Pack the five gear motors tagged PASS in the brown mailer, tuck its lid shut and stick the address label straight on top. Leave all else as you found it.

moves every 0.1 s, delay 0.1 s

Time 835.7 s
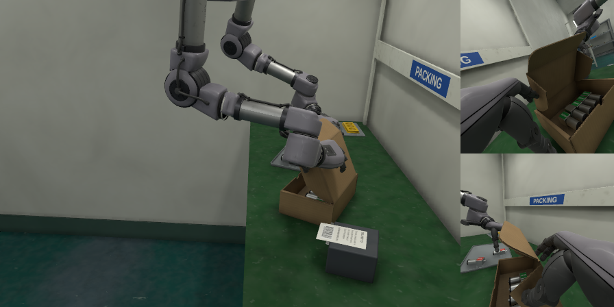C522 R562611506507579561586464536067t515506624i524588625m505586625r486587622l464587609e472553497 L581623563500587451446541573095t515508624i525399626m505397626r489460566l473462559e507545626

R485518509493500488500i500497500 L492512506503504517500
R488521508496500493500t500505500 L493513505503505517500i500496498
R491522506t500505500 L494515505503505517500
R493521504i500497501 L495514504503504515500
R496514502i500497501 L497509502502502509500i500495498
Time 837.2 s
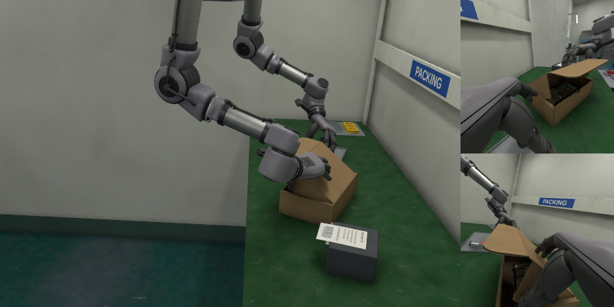C522 R556623509516581556581457539093t516492624i525601626m505599625r484600622l462594607e467552497 L573627577462580453436514576096t515508624i526395624m505397626r489460566l473462559e516543633

R497502498t500499500i501506499 L456479517492490517500
R498502498 L456479516492491517500
R497502498i500501499 L456479513492491516500
R496502498t499501500i500499500 L457482499494492513500
R496501497i500497501 L460486484496494509500
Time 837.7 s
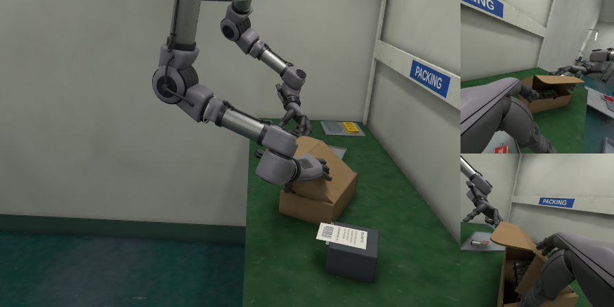C522 R554624508516581556581457539096t515491624i526607623m505603625r484602622l461599605e466552496 L550616584452561438422502563096t515508624i526398625m505397626r489460566l473462559e504529648

R496501497i500496502 L465491468497497505500
R497502498i499495502 L470494458
Ri499493502 L475495455
Ri499492503m500498501 L475495454
Ri499492503m500498501 L475495455
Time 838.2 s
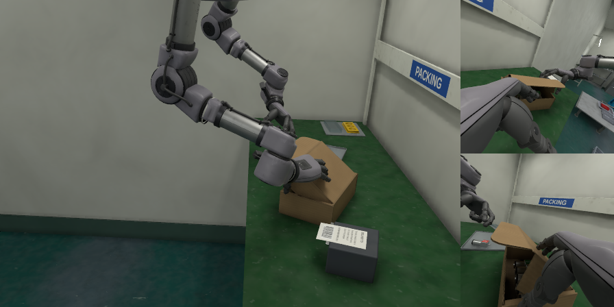C522 R553624508516581556581457539096t515491624i526606624m505603625r484602622l461599605e466552495 L534612564451557435420500560096t515508624i526398625m505397626r489460566l473462559e484531634

L477496455
Ri499492502m500498500 L484497458
Rm500500499 L491499464
L496499477
Rm500501500
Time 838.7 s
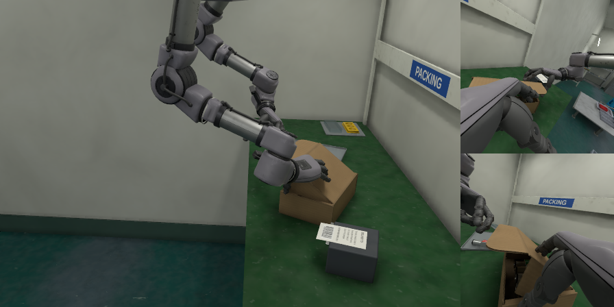C522 R553624507516581556581457539094t515491624i525598627m505602625r484602622l461599605e466552495 L526611545451557435420500560096t515508624i526398625m505397626r489460566l473462559e472534611

hold
Ri500501499 L500500501
hold
Ri500503499
R499500500i500503499 L499500500
Ri500504498
Ri500504498
Ri500504497
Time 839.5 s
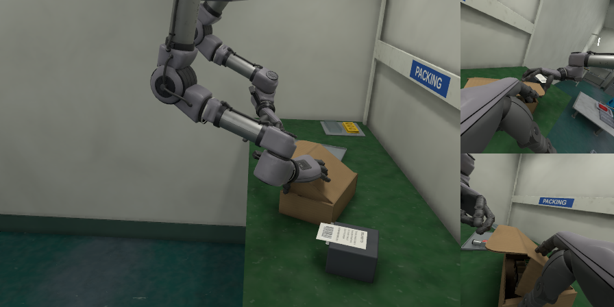C522 R553624507516581556581457539094t515491624i525599626m505602625r484602622l461599605e465552495 L526611545451558435420500561096t515508624i526398625m505397626r489460566l473462559e472534611

Ri501506497
Ri501505497
L502505499
Ri500501500 L506511497
Ri500497502 L508515495
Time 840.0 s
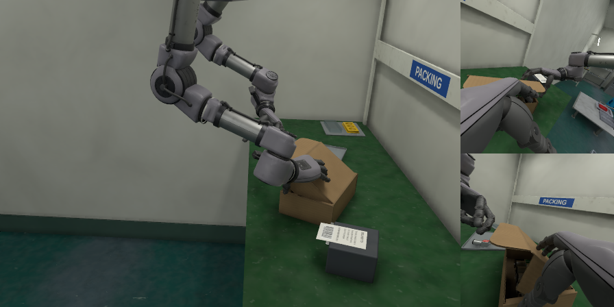C522 R553624507516581556581457539096t515491624i526606623m505603625r484602622l461599605e465552495 L526612545450557435420500561096t515508624i526398625m505397626r489460566l473462559e473535611

L507516496
L505516497
Ri500496502 L506515497499500499500
L508515496498500497500m500498499
Ri499495502 L508516495498500495500
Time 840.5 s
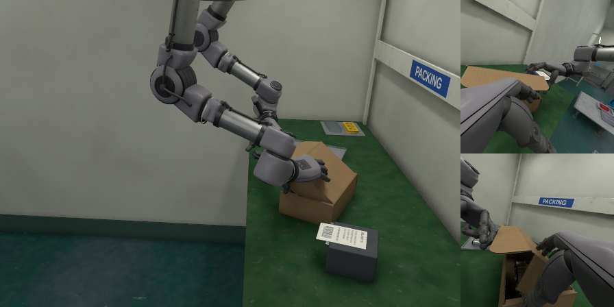C522 R553624507516581556581457539096t515491624i526605624m505603625r484602622l461599605e465552495 L529620543451557434420501560094t515508624i526398625m505400626r489460566l473462559e479540609

Ri499494502 L509515495497500494500m500496499
L510514495496501494500m500495498
Ri499494502 L511514494495501493500m500494498
Ri499493502 L512514493494501492500m500493498
L512513493494501492500m500492498
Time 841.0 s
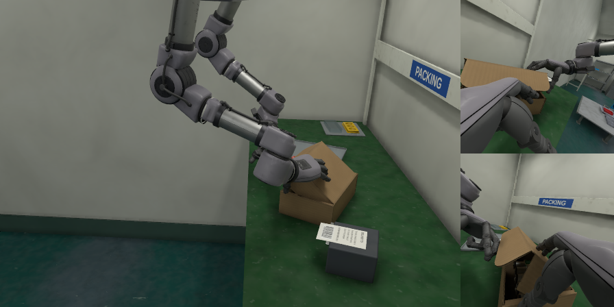C522 R553624507517581556581457538096t515491624i526604625m505603625r484602622l461599605e465552495 L532628541457557430421514559094t515508624i526398625m505401626r489460566l473462559e488545608

Ri499492502 L512512494494501491500m500492498
L513511493494501491500
Ri499491502 L514510493494500491500m500493499
Ri499490502 L512507494495500492500m500493499
Lm500493499
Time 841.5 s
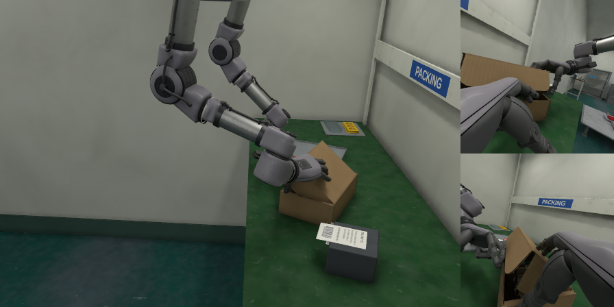C522 R554623507517581556581456538096t515491624i526605624m505603625r484602622l461599605e465552495 L538634537465554423424532557096t515508624i526398625m505398625r489460566l473462559e500550606

Ri499489503
Ri499489503 Lm500494498
Ri499488503
L503498499
Ri499487503 L504497499
R497506501 L505496498
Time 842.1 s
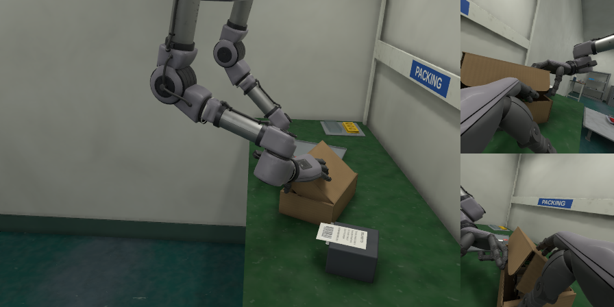C522 R554623507517581556581456538096t515491624i526604624m505603625r484602622l461599605e465552495 L538635537466554423425534557096t515508624i526398625m505398625r489460566l473462559e501550605

R497510501i499486504
R497513501 L504498498
R498513500 L503499499
R499513500 Lm500495499
R499513499
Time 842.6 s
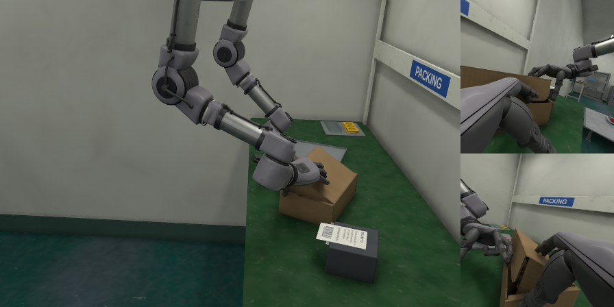C522 R553627508517581557581456539094t515491624i525598627m505602625r484602622l461599605e467553494 L539634536466554423425534557096t515508624i526398625m505397625r489460566l473462559e501550605

R499510499i499494501
R500506499
Ri500495500 Lm500494499
Ri500497500
Ri500498499 Lm500493499
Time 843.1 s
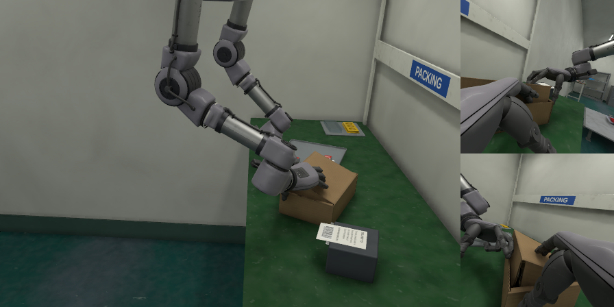C522 R553630508517581557581456539093t515491624i525597627m505602625r484602622l461599605e468553493 L539634537466554423425534557095t515508624i526398625m505399625r489460566l473462559e501550605

Ri500500499
R501504499i500500499 L499498501
R501508499i500500499 L490497507m500493499
R501512499 L487493517m500493499
R501514499i500500501 L489486530m500499500
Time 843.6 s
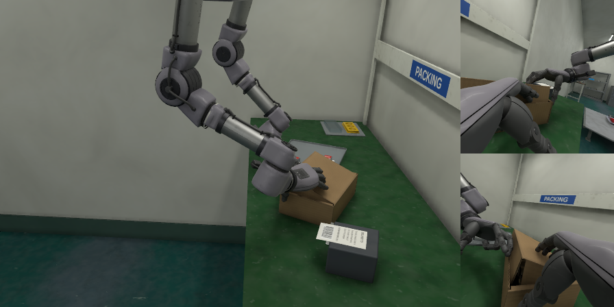C522 R553632508517581556581456539096t515491624i525600625m505604625r484603622l461599605e470553492 L537633538466554423425534557096t515508624i526398625m505393625r489460566l473462559e498549608

R500513500i500502500m500497500r500498500 L497479538m500505501
R502511500i500502500 L501476540
R502509499m500499500 L502479532m500504500
Rm500501500r500496501 L501488517
hold
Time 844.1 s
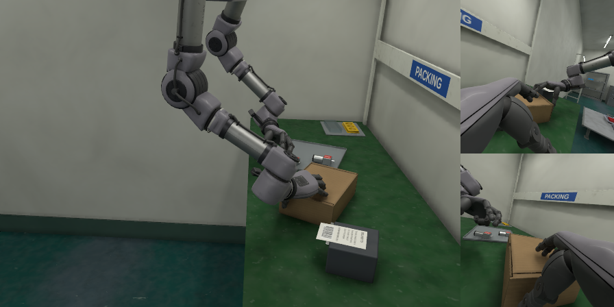C522 R553636508517581556581456539096t515491624i526602625m505602625r484605620l461599605e473554491 L536623556466554423425534557096t515508624i526398625m505397625r489460566l473462559e493541624

Rr501495502 L501500499
Rr501494502
Rr501493502
R501501499r501493502
R499488496r501492502
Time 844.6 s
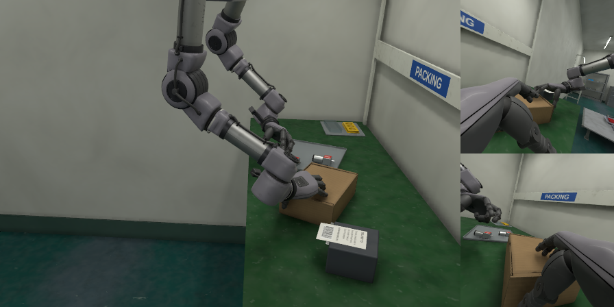C522 R553636508517581556581456539096t515491624i526602625m505602625r484605621l461599605e473554491 L536623556466554423425534557096t515508624i526398625m505398625r489460566l473462559e493542624

R496472491r501492502
R492459486r500499500
R490455483500500500500r500504499
R493469487
R497487495
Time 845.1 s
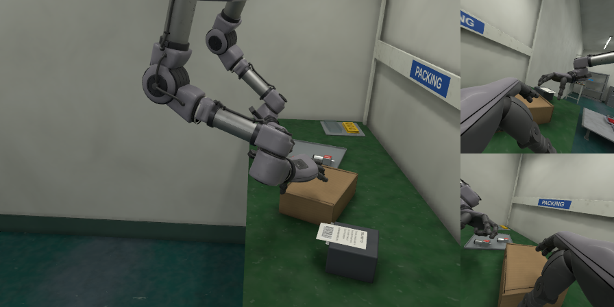C522 R549619501516582555581457540096t515491624i526602625m505602625r484601622l461599605e459551490 L536623556466554423425534557096t515508624i526398625m505398625r489460566l473462559e493542624

Rr500501500
Rr500501500
hold
Rr500499500
Rt500499500i500502500m500501500r502483500l501495502
Rt500498499i500503499m500502500r504454487l506469504
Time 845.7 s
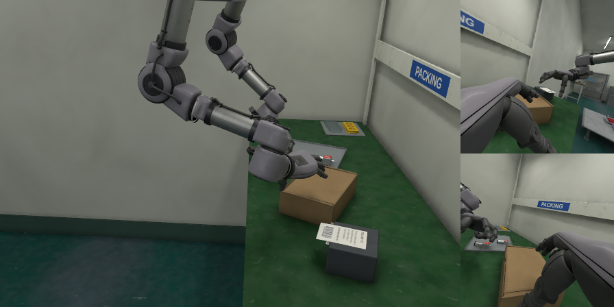C522 R549618501516581556581457539096t515491624i526602625m505603625r484601622l461599605e459551490 L536623556466554423425534557096t515508624i526398625m505398625r489460566l473462559e493542624

Rt500497499m500503500r504445462l512444486
Rm500503500r502462449l510449460
Ri500501500r501485464l505474456
Rl500497474
Rr500499494l500500491
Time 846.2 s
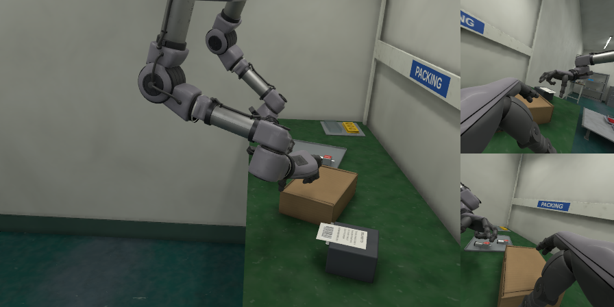C522 R549618501516581556581457539096t515488623i526606624m505606625r489540571l473537567e459551490 L536623556466554423425534557096t515508624i526398625m505398625r489460566l473462559e493542624

Rr500500496l500500495 Lt510501500i501492497m500493500r500504502l501503502
Rr500501497 Lt518502499i501490496m500486497r500500507l500500506
Lt518502499i501491496m500486497r500498509l500499508
Lt518501498i501491496m500489498r500497509l500498508
Lt518500496i501492496m500494499r500497509l500497508
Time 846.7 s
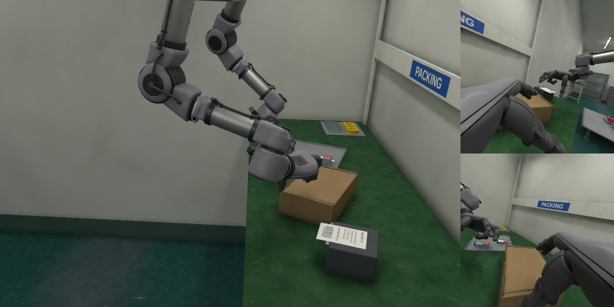C522 R549618501516581556581457539096t515488623i526606624m505606625r489540566l473537560e459551490 L536623556466554423425534557096t534511623i526390623m505383623r489460574l473463567e493542624

Lt518499496i501493497m500495500r500496509l499496508
Lt518500495m500497500r500495509l499496508
Lt517499494r500494509l499495508
Lt517498493r500493509l499494507
Lt516498492r499492508l499493507
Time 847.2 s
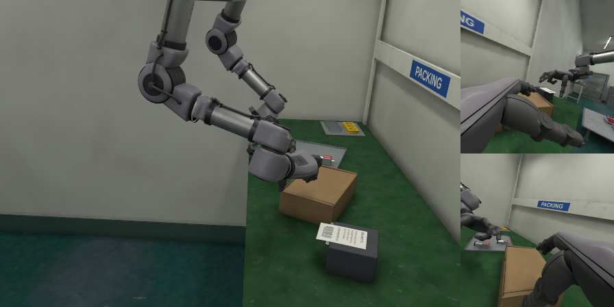C522 R549618501516581556581457539096t515488623i526606624m505606625r489540566l473537560e459551490 L536623556466554423425534557096t563510615i527382619m505377622r489453589l472457580e493542624

Lt516497491r499492508l499493507
Lt515497491r499491508l498492506
Lt515496490r499490507l498491506
Lt514495489r499489506l498491505
Lt513495488r499489506l498490505
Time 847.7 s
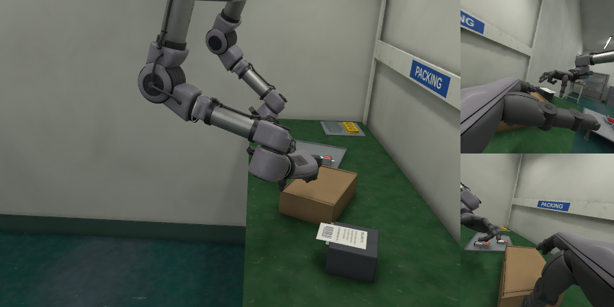C522 R549618501516581556581457539096t515488623i526606624m505606625r489540566l473537560e459551490 L536623556466554423425534557096t589504600i527382619m505377622r488438602l470444591e493542624

Lt512495488r499488505l498490504
Lt512495487r499487504l498491503
Lt511494486r499489503l499493503
Lt510494486r499492503l499495503
Lt509493486r500495503l499496502
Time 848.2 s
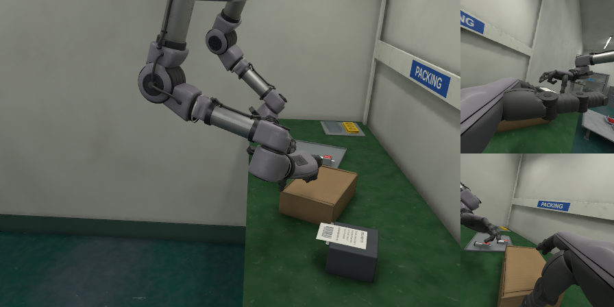C522 R549618501516581556581457539096t515488623i526606624m505606625r489540566l473537560e459551490 L536623556466554423425534557096t609495579i527382619m505377622r486419609l467429597e493542624

Lt508493485r500496503l499496502
Lt507492485r500496503l499496502
Lt505493487r500495502l499497502
Lr500495502l499497502
Lr500495502l499496502
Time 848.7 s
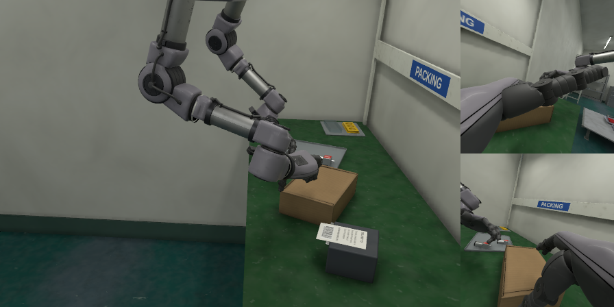C522 R549618501516581556581457539096t515488623i526606624m505606625r489540566l473537560e459551490 L536623556466554423425534557090t620484556i527382619m505377622r485412614l466423601e493542624

Lr500496502l499496501
Lr500496502l499496501
Lr500495502l499496501
Lr500495501l499496501
Lr500495501l499496501
Lr500495501l499496501
Lr500495501l499496500
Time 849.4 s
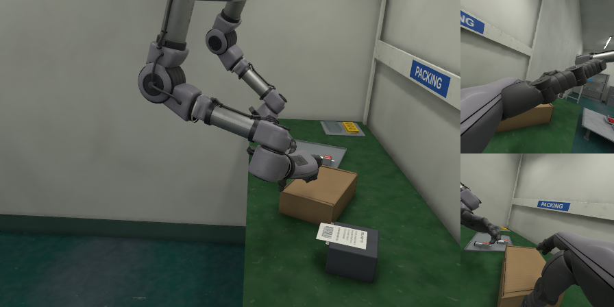C522 R549618501516581556581457539096t515488623i526606624m505606625r489540566l473537560e459551490 L536623556466554423425534557089t621483554i527382619m505377622r484398619l463412604e493542624

Lr500495501l499496500
Lr500495500l499496500
Lr500495500l499496500
Lr499494500l499496500
Lr500495500l499496499
Lr499495499l499496499
Lr499494499l499496499
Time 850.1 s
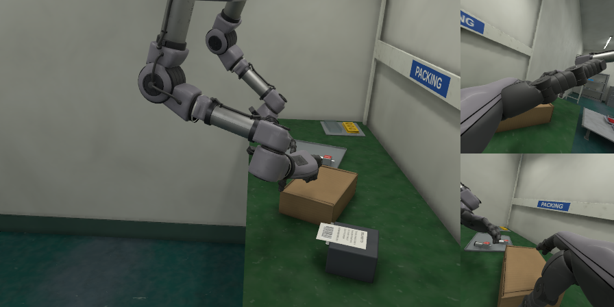C522 R549618501516581556581457539096t515488623i526606624m505606625r489540566l473537560e459551490 L536623556466554423425534557089t621483554i527382619m505377622r483387619l461403603e493542624

Ll499497499
Ll499497499
Ll499497499
Ll499497499
Ll499497499
Ll499497499
Ll499497499
Ll499496498
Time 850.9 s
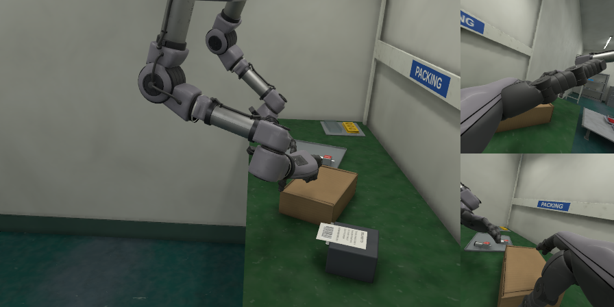C522 R549618501516581556581457539096t515488623i526606624m505606625r489540566l473537560e459551490 L536623556466554423425534557089t621483554i527382619m505377622r483382618l459394600e493542624

Ll499497498
hold
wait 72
R502495487504502495500t500508502i500498501m500497500 L509480506503506492500
R504490477508503492500t500511502i499494501m500494500 L518460512506512484500
R503492479507502493500t500513501i499492501m500491500 L522448514507516480500
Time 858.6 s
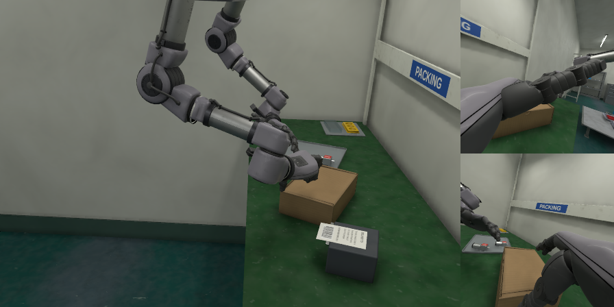C522 R550616497522578559579450535093t515494624i526602625m505603625r489540566l473537560e458550484 L540616558466560428434540564089t621483554i527382619m505377622r483382618l459391598e492538630

R502497492t500512500i499491500m500490500 L522449514506516480500
R500500500t500510500i499491500m500489501 L521457514506516481500
Rt500510500i499490500m500489500 L521468514506515480500
Rt500510500i499490500m500489500 L522486513506515480500
Rt500510500i499490500m500490500 L522503515507515480500
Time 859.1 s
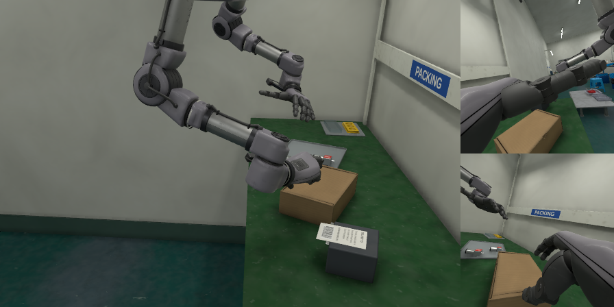C522 R550615495525575561578447534059t515512625i524586626m505586625r489540566l473537560e458550480 L551598566473578444471549582089t621483554i527382619m505377622r483382618l459391598e501530647

Rt500503500i499490500m500490500 L523522515507515480500
Rt500502500i500495500m500495500 L523536516507516480500
Rt500502500i500495500m500495500 L523543516507515481500
Rt500503500 L521541514506514482500
Rt501509499i500494499m500495499r500500499l500501499 L513527510504509488500
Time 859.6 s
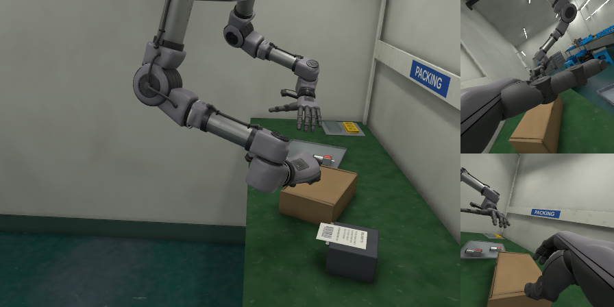C522 R550615495525575561578447534042t515518625i523576626m505575625r489540566l473537560e458550480 L564615574490590458511543589089t621483554i527382619m505377622r483382618l459391598e511539639

Rt500501500i500499500m500499500r500500501l500501500 L505511504
Rt500499500
hold
Rm500501500 B500501499
Rr500500499 B501506491
B503515477
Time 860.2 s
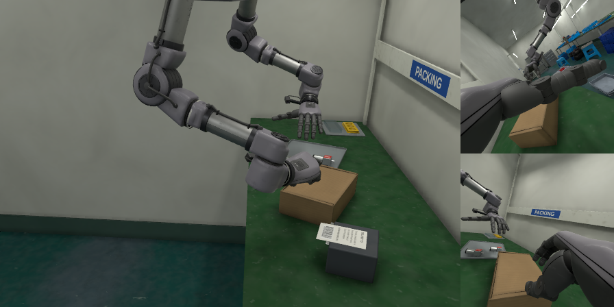C522 R550615495525575561578447533040t515519624i523574626m505574625r489540567l473538560e458550481 L565618575493591459516541590089t621483554i527382619m505377622r483382618l459391598e513540638

B506526459
B509535445
B512542434
B513546428
B513547428
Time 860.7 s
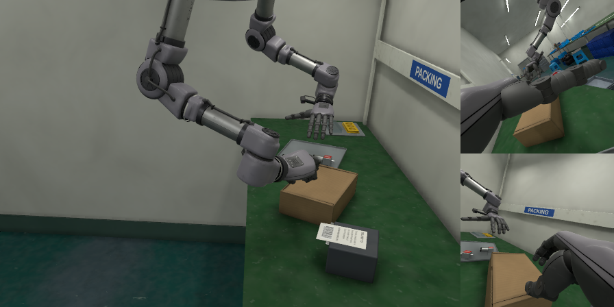C522 R551615499535575556583447519040t515519624i523574626m505574625r489540566l473538560e458550505 L580618575486591461531541586089t621483554i527382619m505377622r483382618l459391598e543540647

B512543433
B511537441
B508529453
B505520468
B502510485
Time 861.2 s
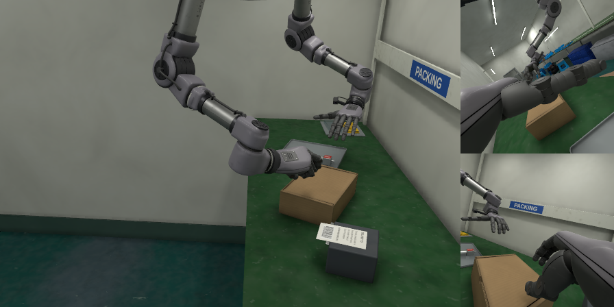C522 R554615504546575547585447501040t515519624i523574626m505574625r489540566l473538560e463550527 L598618572478591465549541577089t621483554i527382619m505377622r483382618l459391598e574540650

hold
hold
hold
hold
hold
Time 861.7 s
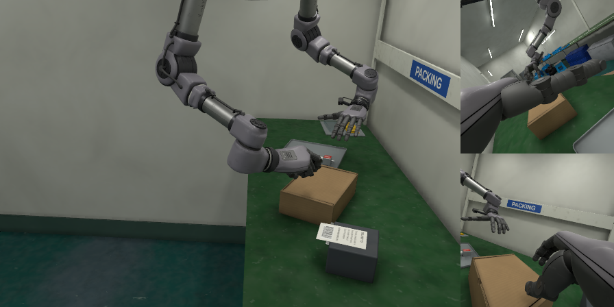C522 R554615504547575547585447500040t515519624i523574626m505574625r489540566l473538560e463550527 L599618572477591466550541576089t621483554i527382619m505377622r483382618l459391598e575540650

hold
R500501493498502495500 L483500509500496500500
R499502486496504489500 L469500516501492500500
R497502482495506487500 L472500515501493500500
R498502482495506487500
R501501488496504492500
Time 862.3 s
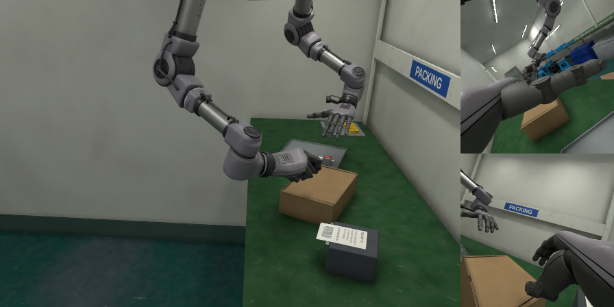C522 R553616499559570539577436499040t515519624i523574626m505574625r489540566l473538560e462550521 L590618577480591465543540581089t621483554i527382619m505377622r483382618l459391598e568535658

hold
hold
R500500500
hold
hold
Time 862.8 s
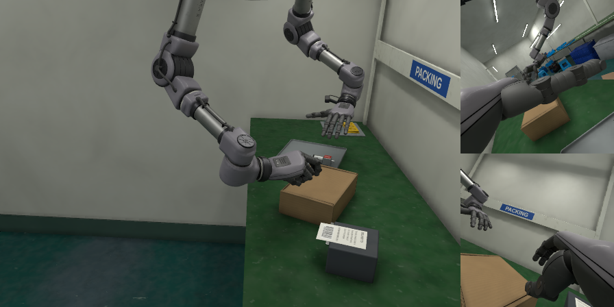C522 R554616496563569536574432499040t515519624i523574626m505574625r489540566l473538560e462550520 L591618577480591465543541580089t621483554i527382619m505377622r483382618l459391598e568535657

hold
L500500499
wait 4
B501501498
B502502495
B504504492
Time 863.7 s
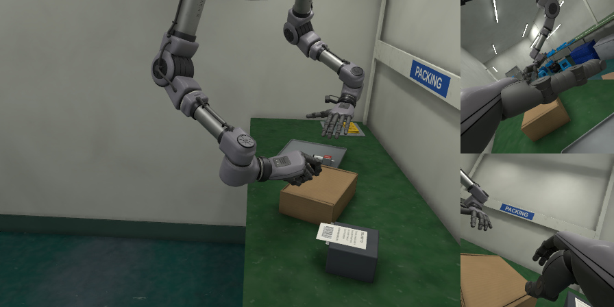C522 R554616496563569536574433498040t515519624i523574626m505574625r489540566l473538560e462550521 L591618576480591465544541580089t621483554i527382619m505377622r483382618l459391598e569536657

B506506490
R501500500 B506508488
B506508487
B506507488
B505505490
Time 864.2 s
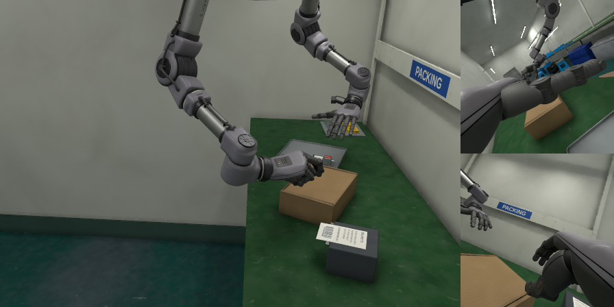C522 R555616496565569533574432496040t515519624i523574626m505574625r489540566l473538560e465550524 L596618574479591465547541578089t621483554i527382619m505377622r483382618l459391598e577536655

R500500500500500499500 B503503493
hold
R499500500
hold
hold
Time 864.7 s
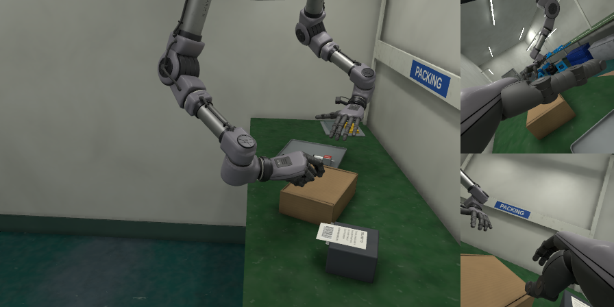C522 R556616495566568532573432494040t515519624i523574626m505574625r489540566l473538560e465550524 L597618573478591466548541578089t621483554i527382619m505377622r483382618l459391598e579536655

hold
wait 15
R500501499 L511500495500503500500
R500501497500501500500 L520500491500505500500
L519500492
hold
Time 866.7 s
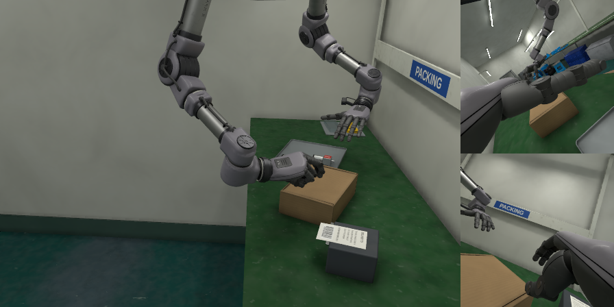C522 R556616494566568531573432494040t515519624i523574626m505574625r489540566l473538560e465550524 L603618570477591467552541575089t621483554i527382619m505377622r483382618l459391598e584538651

hold
hold
B500500501
B497496506
B494492512
